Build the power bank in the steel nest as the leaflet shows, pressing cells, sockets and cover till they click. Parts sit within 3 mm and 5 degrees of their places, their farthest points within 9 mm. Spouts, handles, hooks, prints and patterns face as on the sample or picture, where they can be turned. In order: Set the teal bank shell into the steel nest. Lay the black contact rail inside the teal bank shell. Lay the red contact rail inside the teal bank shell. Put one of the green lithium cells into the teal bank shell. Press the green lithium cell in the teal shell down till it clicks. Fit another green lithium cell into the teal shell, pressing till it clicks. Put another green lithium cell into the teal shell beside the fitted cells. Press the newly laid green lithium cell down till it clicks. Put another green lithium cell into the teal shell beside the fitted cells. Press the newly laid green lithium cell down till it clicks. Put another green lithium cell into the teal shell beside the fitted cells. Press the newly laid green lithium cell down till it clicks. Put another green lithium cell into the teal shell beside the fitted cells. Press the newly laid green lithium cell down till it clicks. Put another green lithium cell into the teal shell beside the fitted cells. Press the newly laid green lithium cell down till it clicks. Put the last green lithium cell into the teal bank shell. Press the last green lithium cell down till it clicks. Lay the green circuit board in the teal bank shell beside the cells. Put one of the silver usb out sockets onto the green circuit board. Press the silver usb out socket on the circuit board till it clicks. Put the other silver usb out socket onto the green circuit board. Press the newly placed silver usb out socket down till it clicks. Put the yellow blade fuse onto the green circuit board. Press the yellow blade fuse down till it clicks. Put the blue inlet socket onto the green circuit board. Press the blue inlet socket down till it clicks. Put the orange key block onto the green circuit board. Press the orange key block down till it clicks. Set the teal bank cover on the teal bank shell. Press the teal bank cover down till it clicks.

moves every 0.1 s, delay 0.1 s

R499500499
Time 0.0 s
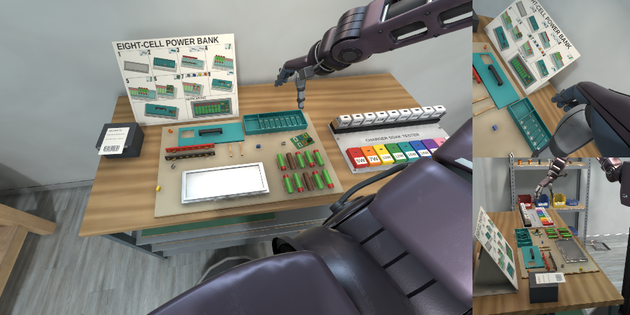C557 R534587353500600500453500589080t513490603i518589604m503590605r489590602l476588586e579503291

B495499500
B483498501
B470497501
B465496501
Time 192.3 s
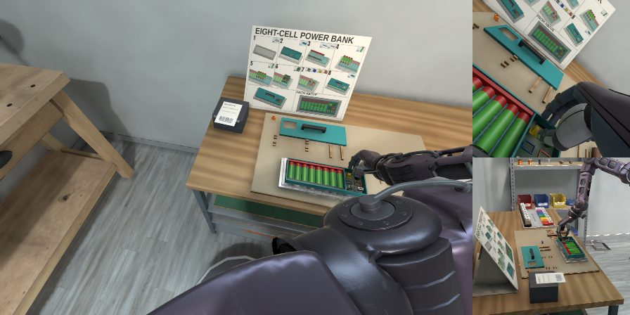C557 R591636324496600503524498597012t513527605i520552605m505551605r492534555l482533550e606535272

hold
R498505500
R498510500499500499500
R498512500
R499510500
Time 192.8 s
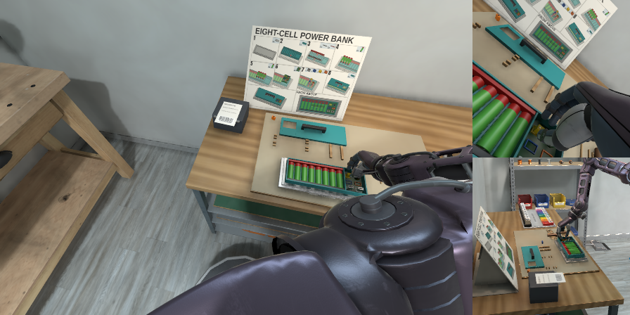C557 R591639324496600502523498597012t513527605i520552605m505551605r492534555l482533550e606537274

R498506500
R499502500
hold
hold
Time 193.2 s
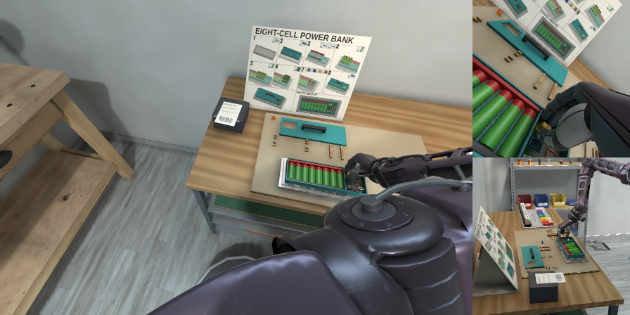C557 R590641324496600502524499597012t513527605i520552605m505551605r492534555l482533550e606538275

R499501500t500506500i499496500m500497501
hold
R499501500t500506500i500495500m500496501
R499501500t500503500i500495500m500502500
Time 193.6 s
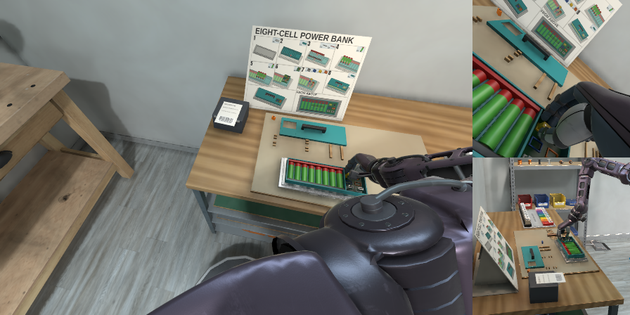C557 R590641324497600502524498597006t513530605i520549605m505549605r492534555l482533550e606538275

Rt500503499i500499500m500499499
R499500500t501508497i499498499m500497498r500500499
R499493500t501512496i499496498m500494498r500500497l501500498
R499486500502500500500t501512496
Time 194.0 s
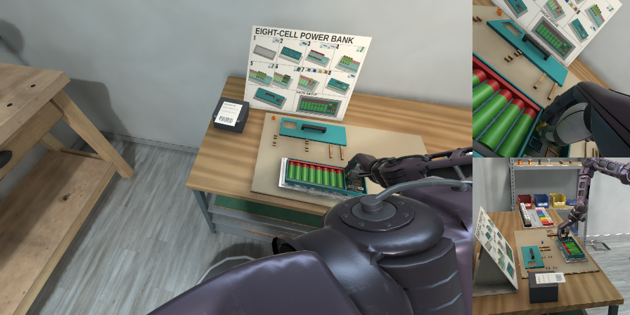C557 R591641324497600502524499597004t513532605i520548606m506548605r492534555l482533550e606538274

R500483499508499501500t501508497i499497498m499495498
R500486498513498501500r500500498l501500498
R500497498512498501500r500500498
R499507499507499501500t499506498r500500498l500500498
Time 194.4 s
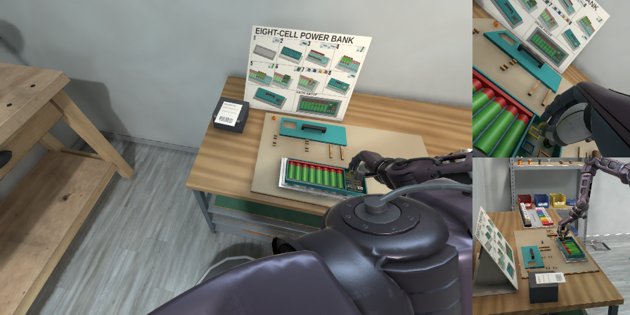C557 R591635324496599511522490597002t514533604i520548605m505547605r492534552l482533547e608536269

R499509501
R499504501501500500500
Rt498506498m500497499r500501498l500501499
hold
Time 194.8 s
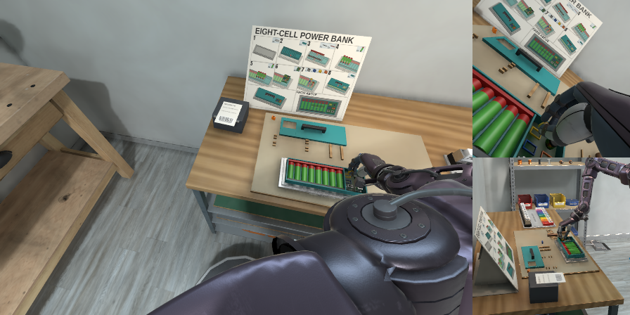C557 R591638324495598518522484596002t514533604i520548605m505547605r492533550l482533546e608540268

hold
R501493502499498500500
R506488505498496499500
R518489513494489497500
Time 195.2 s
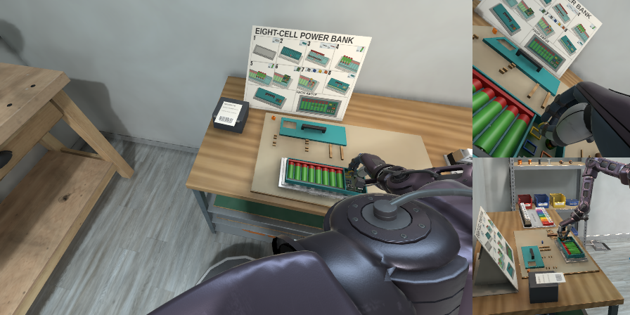C557 R591636324494598517520484597002t514533604i520548605m505547605r492534549l482534545e608538266

R530495521491482496500
R538500527489477494500
R540503527488477493500t497507497i500496499m500496498r500501499l500501499
R531512521491482494500t497508497m500495498
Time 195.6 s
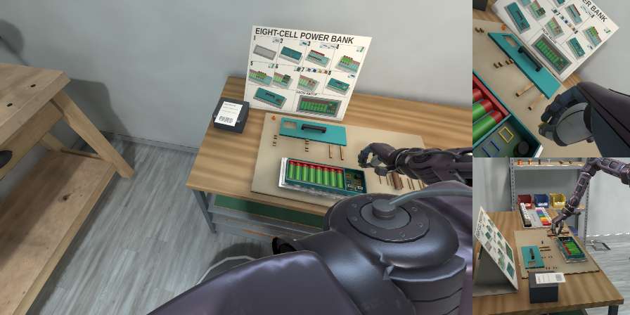C557 R604635332498600504495496600002t514533604i520548604m505547605r492534549l482534545e608540267

R519520513494488496500t498509497i499496499l500501499
R508522506497493497500r500501499
R502518503l500500499
R499511501t498507498i500498500
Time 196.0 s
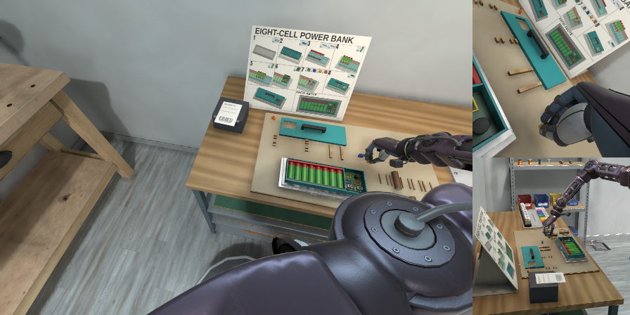C557 R611641336503600497480504598001t513533604i520546604m505547605r492535548l482535544e609549269

R498504500t498505498m500496498
Rl501500500
Rt498506498
Ri499499499r500500501
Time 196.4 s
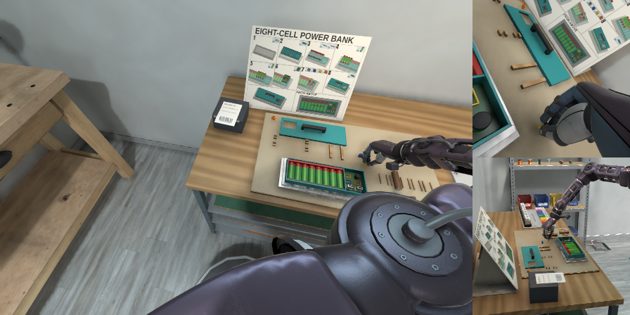C557 R612644337504600497479504598001t513533604i520546605m505547605r492536547l482535543e609552270

hold
hold
R499502499500503503500
R500506499501505506500
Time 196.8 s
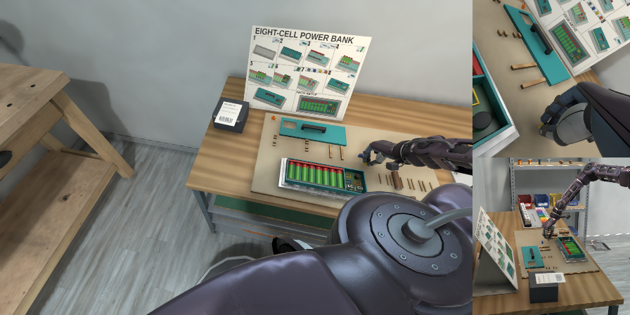C557 R612644337504600497479504598001t513533604i519547605m505547605r492536548l482535543e609552270

R500507500501505506500
R499507500501503504500
R498504500500501502500
hold
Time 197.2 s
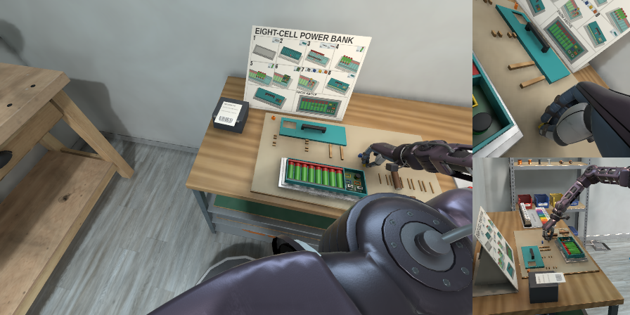C557 R612647337496600498485502599001t513533604i519547605m505547605r492536548l482535543e609556268

hold
Rt498505499m500497499l500500501
Rt499502500i500499500m500499500l500500501
Rt500499500i500501500m500501500l500500499
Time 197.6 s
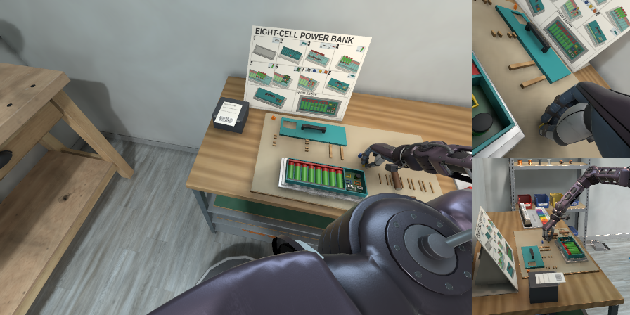C557 R612647337495600498485502599002t513533605i519547605m505547605r492536548l482535543e609557268

Rt500497500i500504500m500503500l500500499
Rt500495500i500506500m500505500
Rt500493499i500507500m500506500r500500502l500499501
Ri500504500m500504500r500498505l500498504
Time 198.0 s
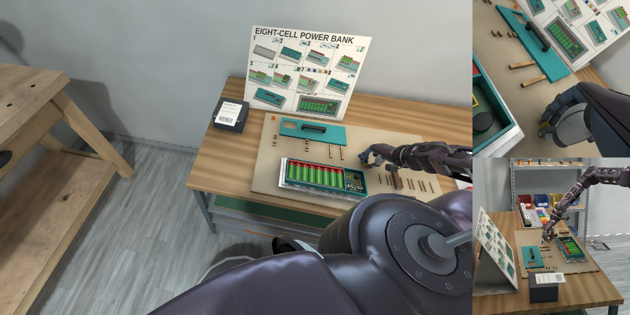C557 R612647337496600498485502599010t513529605i519551605m505551605r492536548l482535543e609557268

Rt500497500i500501501m500501500
Rr499500503
R499494500r500500502l500501503
R499488500r500500502l500500503
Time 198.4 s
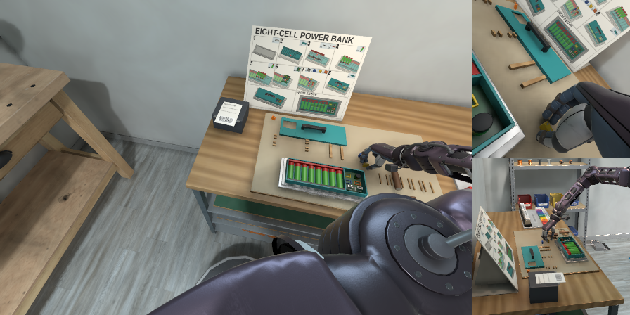C557 R612647337496600498485502599016t513525605i519554606m505554605r492535553l482533547e609557268

R499485500r500499502l500500502
R498486500
R498491500l501500501
hold
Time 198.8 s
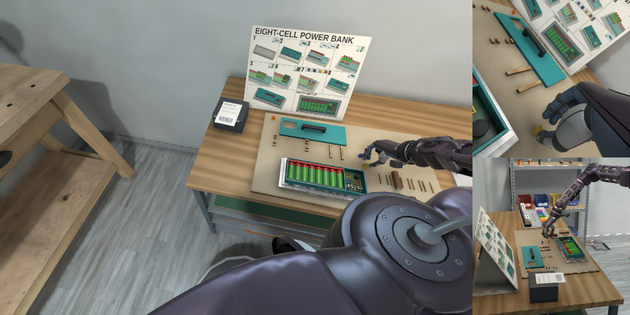C557 R612642337496600498485502599016t513525605i519553606m505553605r492534555l482533549e609553268

hold
hold
R499500500501505499500
R500500500501512499500
R500500501501518498500
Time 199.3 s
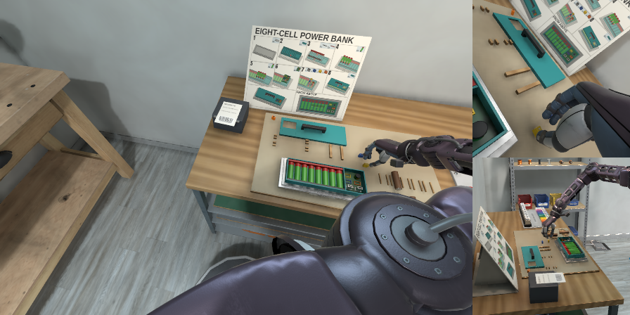C557 R612642337496600498487501599016t513525605i519553606m505553605r492534555l482533550e609552268

R500500501501521497500
R499501501500519497500
R499501500500516498500
R499501499500510498500
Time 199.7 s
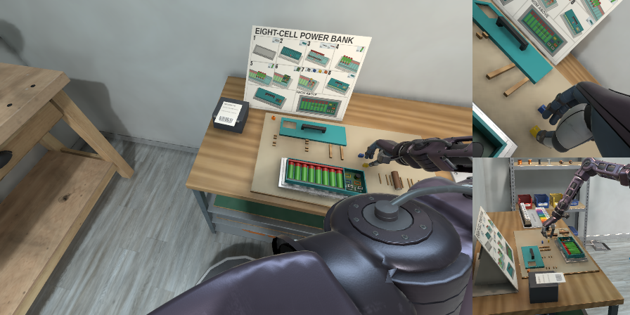C557 R612642337499600500513500599016t513525605i519553606m505553605r492534555l482533550e607543276

R499500499500505499500
hold
hold
R499501500
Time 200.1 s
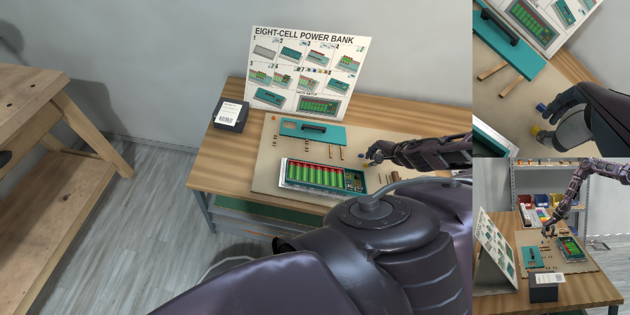C557 R612642337500600500522500598016t513525605i519553606m505553605r492534555l482533550e605542279

R499505500500503500500
R500509500500506500500
R500512500
R499511500500503499500
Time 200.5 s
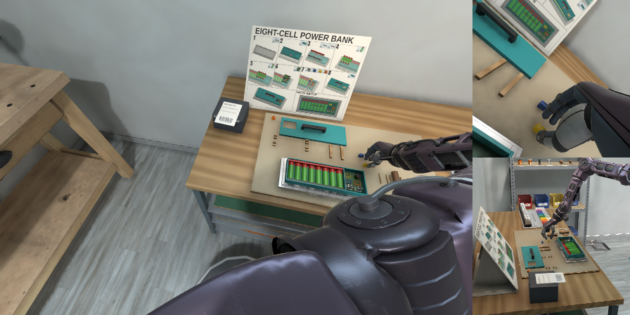C557 R613645337500600500527500596016t513525605i519553606m505553605r492534555l482533550e605543280

R498507500
hold
R499500500
hold
hold
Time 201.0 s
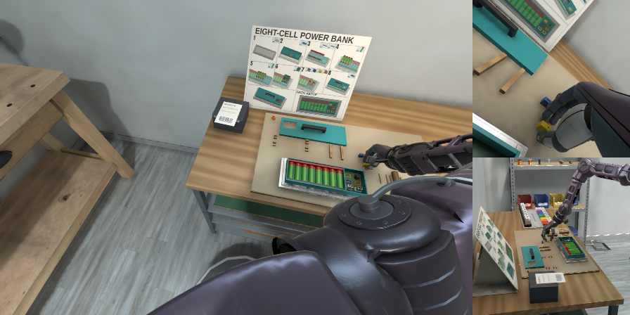C557 R613648337500600500528500596016t513525605i519553606m505553605r492534555l482533550e605545282

Rt500506500i500494500m500496500
hold
Rt500506500i500494500m500495500
Rt500506499i500493499m500495500
R499499500t500501500i500496500m500495500
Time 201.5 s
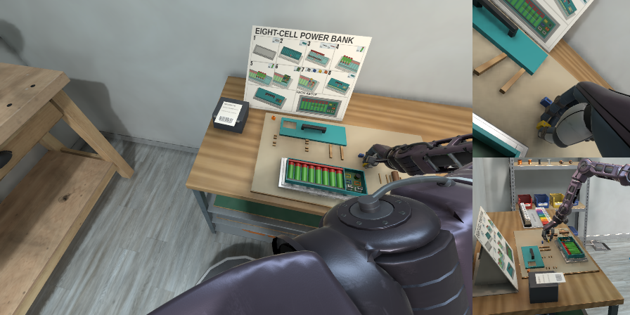C557 R613648337500600500528500596006t513530605i520548606m505549605r492534555l482533550e605545282

Rt500504499i500497499m500499499
Rt501510497i499496498m500498498r500500499l500500499
Rt501514495i499495497m500497497r500500497l500500498
hold
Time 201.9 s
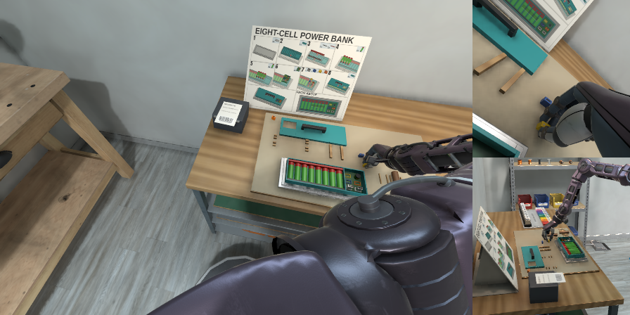C557 R613648337500600500528500596004t513530605i520546606m505548605r492534555l482533549e605545282

Ri499494498m500495498l501500498
Ri498493498m500494498r500500498l501500498
Rr500500498
R498494500
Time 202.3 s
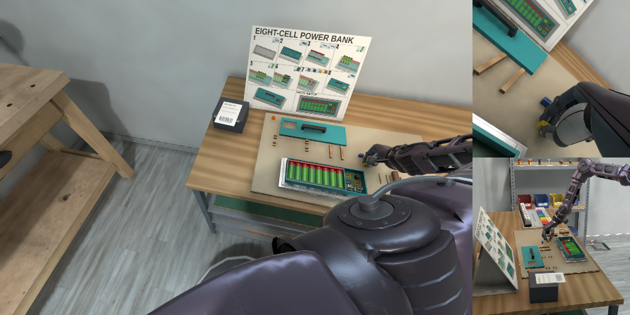C557 R613648337500600500528500596003t513532604i520547606m505549605r492534552l483533547e605545282

R498486500r500500498l500500498
R495476497501499501500
R488467493503499501500
R477469486506498501500t502511496r500501498l500501498
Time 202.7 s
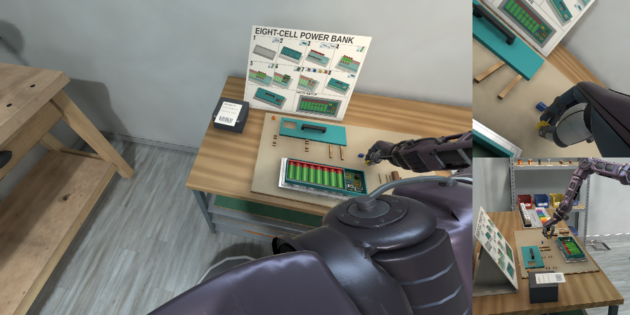C557 R612641336500600501528499596003t513531604i520546606m505549605r492533550l482533545e605541280

R465479478508497502500
R458492473510496503500
R457499473511496503500
R465505480509497503500r500501499l500501499e504512492
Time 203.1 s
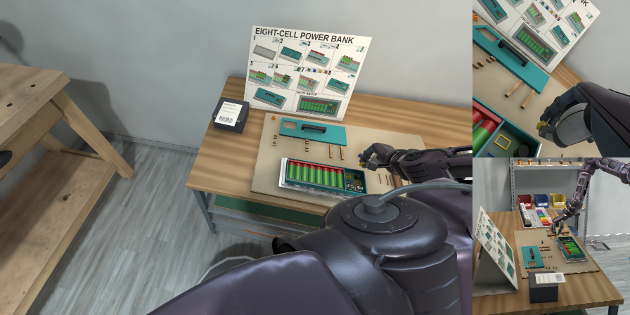C557 R598634328497599513524488596003t513531604i520546606m505548605r492534548l482534543e607535270

R479511489505499502500e502512503
R491512496
R497507500
R499502500500499500500
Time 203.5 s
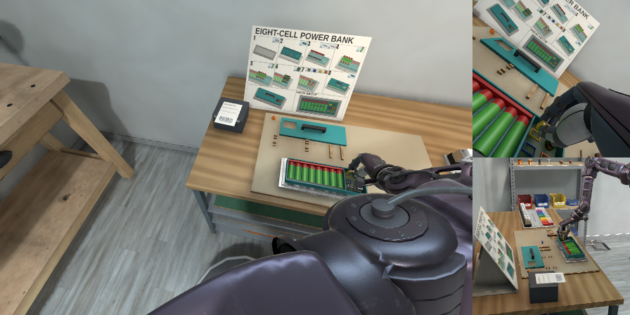C557 R591638324495598519523482596003t513531604i520546606m505548605r492535547l482535542e608540269

hold
hold
R499501500500503501500
R499502500500506501500
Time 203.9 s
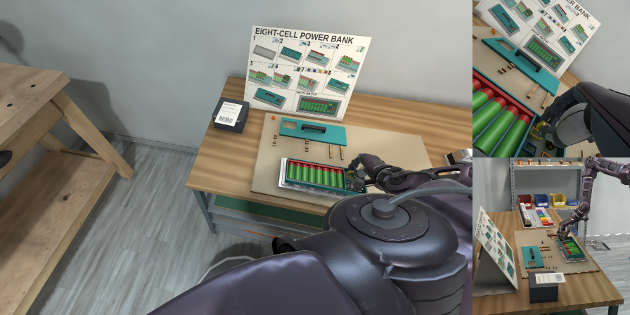C557 R591638324494598519522482596003t513531604i520546606m505548605r492535547l482535542e608540269

R499504499501509502500
R499505499501510503500
R499504499501509503500
R499503499501506502500
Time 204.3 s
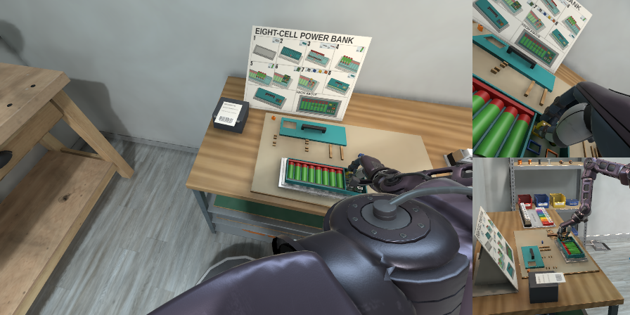C557 R591640324493597521534482592003t513531604i520546606m505548605r492535547l482535542e608542270

R499502500501504501500
R498502501
R499502501t503511496r499501499
R499501500
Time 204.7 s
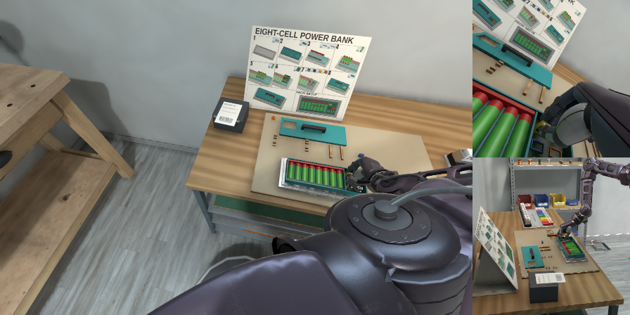C557 R591641324493597523539482590003t513531604i520546606m505548605r492535547l482535542e608543272

R500500499
R500500498
R500500498
R500500499499500500500
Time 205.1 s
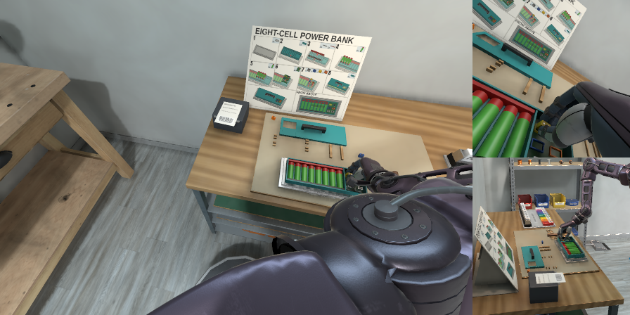C557 R591641323493597523539482590003t514531604i520547606m505548605r491536547l482535542e608543272

R499500500496500499500
R499500502492500497500
R497500502492499496500
R497500502494500496500
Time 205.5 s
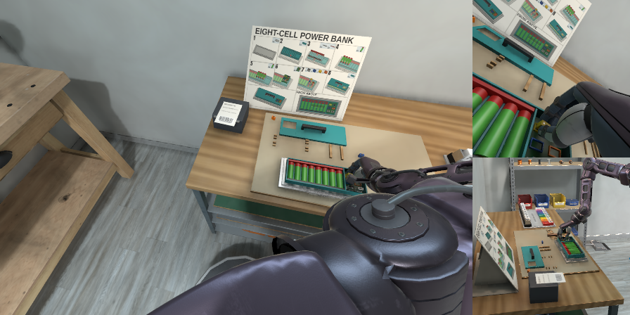C557 R591641323495599516538487591003t514531604i520547606m505548605r491536547l482535542e608543272

R497500501497500496500
R498500501499500497500
R498500500500500498500
hold
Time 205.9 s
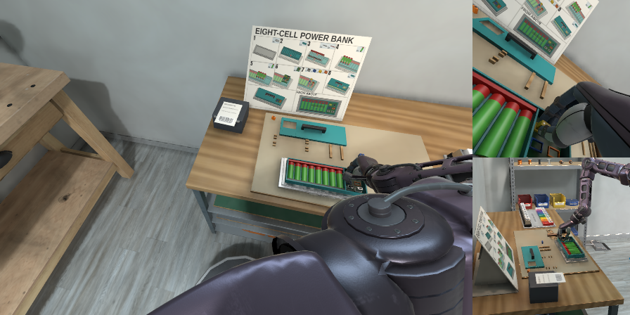C557 R591641324500599512538489592003t514531604i520547606m505548605r491536547l482535542e607542274

hold
hold
Rt500506499i499497499m500497499
Rt501500500i500499500m500499500
Rt500498500i500502500m500502500
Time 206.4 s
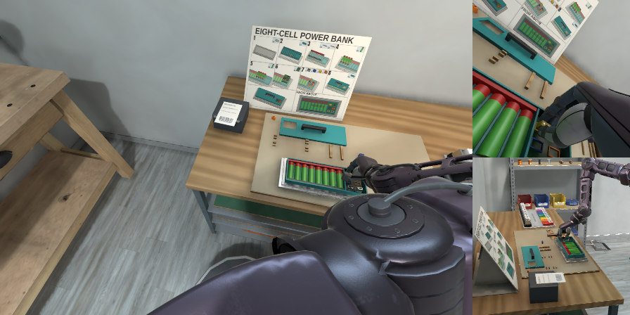C557 R591641323500599512538489592004t513530605i520547606m506548605r491536547l482535542e607542274

Rt500497500i500504500m500504500
hold
hold
hold
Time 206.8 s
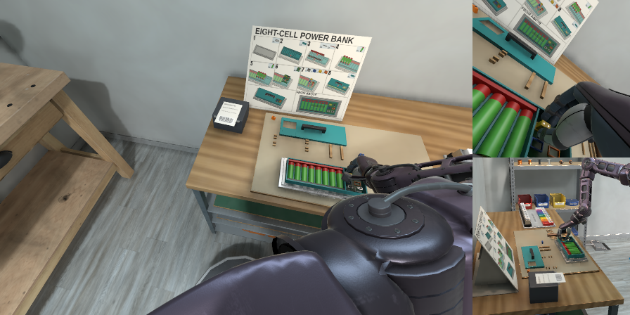C557 R591641323500599512538489592010t513528605i520550606m506550605r491536547l482535542e607542274

Rm500503501
R499498501
R499495501
R499492501
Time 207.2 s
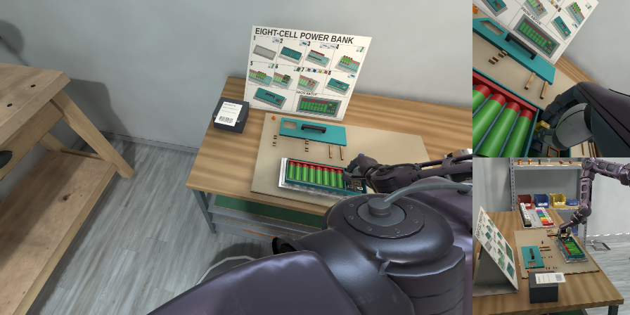C557 R591641324500599512538489592011t513527605i520551606m505552605r491536547l482535542e607542274

R499491500i500502500r500500501l500500501
R499493500m500499500r500499503l500499503
R499496500i500501500r501497504l501497503
Rr500499505l500499503
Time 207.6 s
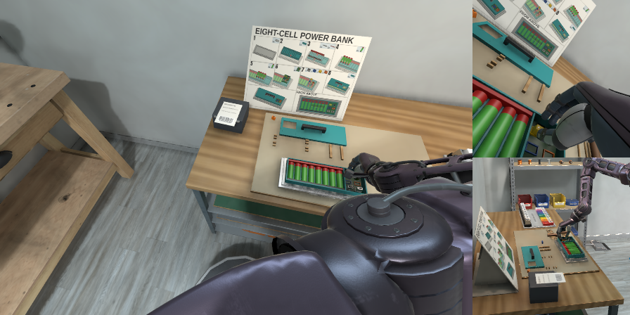C557 R591638324500599512538489592013t513527605i520552606m506553606r491535549l482534544e607540273

Rt499500500
Rr500500502l500500502
Rt499496500i500503500m500503500r500500502
R498499498498497500500
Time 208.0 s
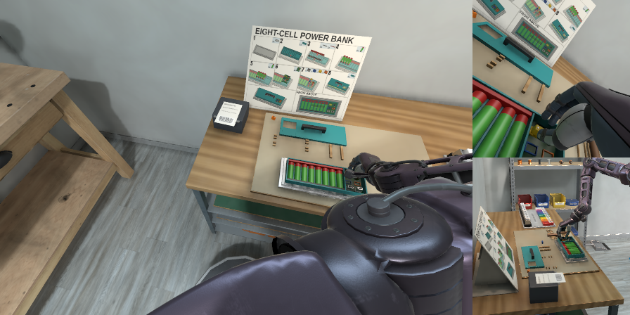C557 R591638324500599512538489592012t513527605i520552606m505552606r492534553l482533547e607540272

R497499496496494500500r500500502l501500501
R497499494494491499500l501500501
R497500493493490499500l500500501
R497502494493491499500r500500501l500500502
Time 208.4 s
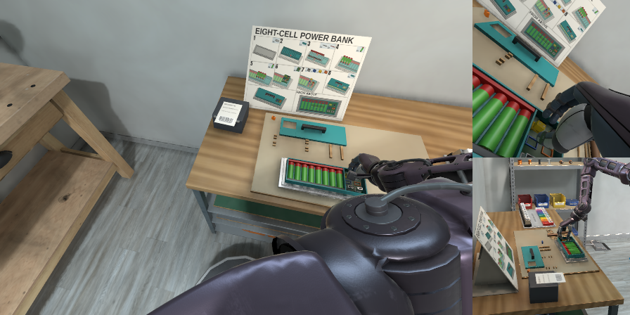C557 R590638322500600506529494595019t512523605i520555606m506555606r492534555l482533548e607538272

R497504496495493500500
R498507497497496500500
R499510499
R500512499i500500499
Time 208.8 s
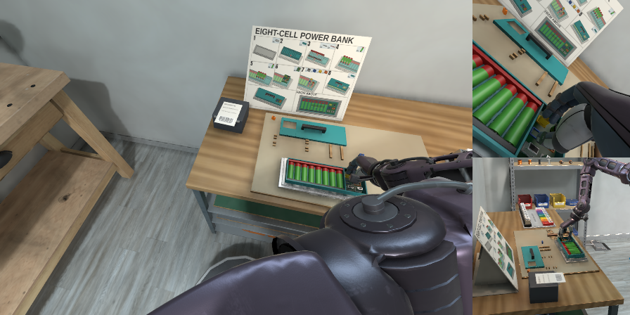C557 R590639320500600501521499598019t512523605i520555606m505555605r492534555l482533550e607537272

R500515499m500501500
R501516499498500500500i500502500m500502501
R502516498m500503501
R502515497i501504502m500504502
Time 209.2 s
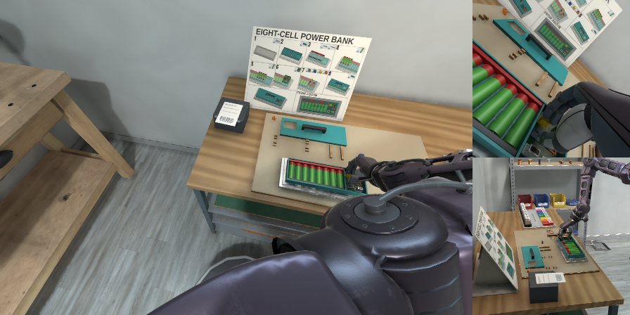C557 R591641322500600503521497598016t512523605i520553603m505552603r492534555l482533550e608539274

Ri501504503m500505503
Ri501505504m500506504
hold
Ri500506504m500507504
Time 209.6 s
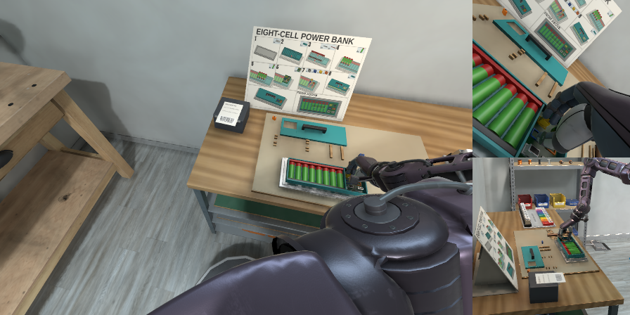C557 R591640322501600503521497598017t512523605i520553604m505553604r492534555l482533550e608539274

R501511498t501504499i500504501m500502501
R502504498t501502499i500502501m500501501
R506495504t500501500m500500501
R514485514
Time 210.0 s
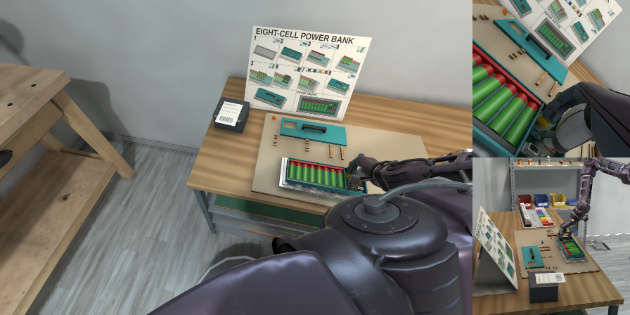C557 R591640321500600501521499598016t513526604i520554605m505555605r492534555l482533550e607538273

R520482527m500499500
R525487535i500499500
R529495540500499500500
R532499543
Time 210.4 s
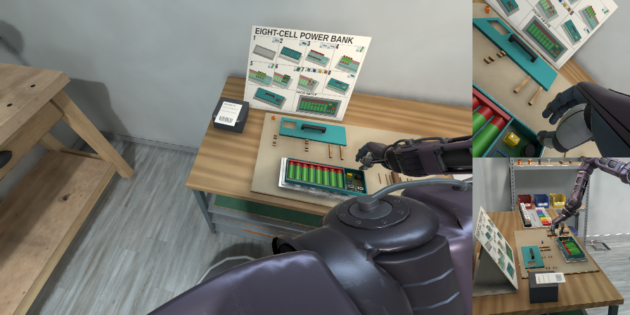C557 R600635331500600500521500598017t512525605i520554606m505554605r492534555l482533550e606534274

R530504540
R525512533
R516517522
R507518511
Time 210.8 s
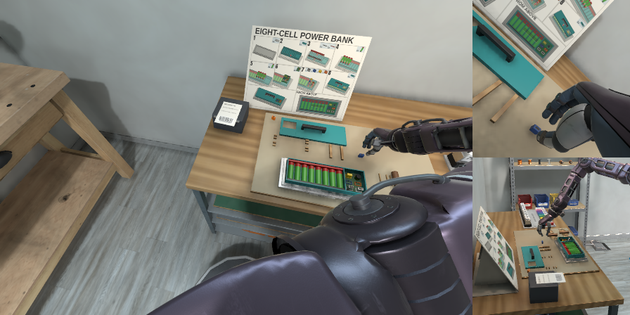C557 R611638346499600499520501598016t512525605i520554606m505554605r492534555l482533550e604539282

R501513503
R499507500
hold
hold
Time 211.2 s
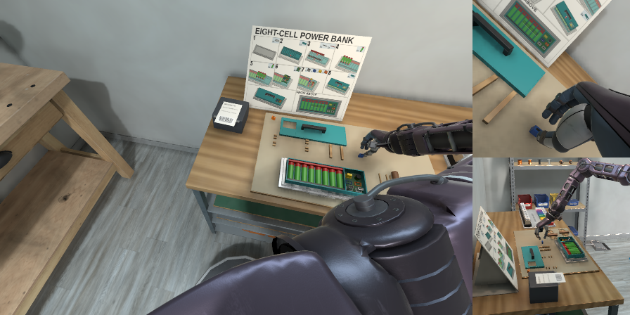C557 R612642347500600500520500598016t512525605i520554606m505554605r492534556l482533550e604545284

hold
hold
hold
R499499499
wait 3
R500505500
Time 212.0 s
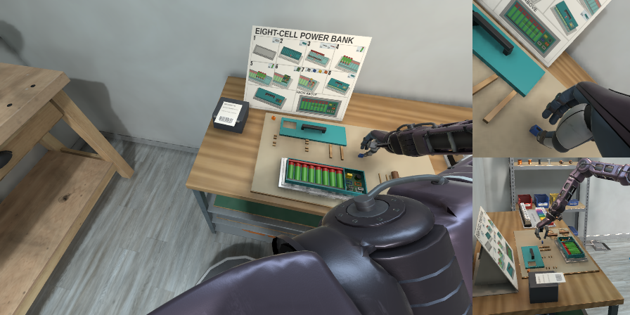C557 R612642347500600500520500598016t512525605i520554606m505554605r492534556l482533550e604545284

R500510500500499500500
R499512500
R499511500
R499507500
